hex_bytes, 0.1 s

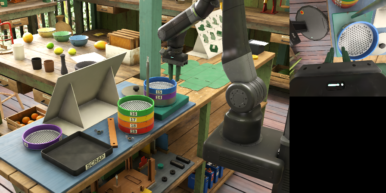R 136 609 1510, 0 100 0, -81 0 59, 24. Camera 796, 0 42 91, 100 0 0

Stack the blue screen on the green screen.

80380082F800800800C70
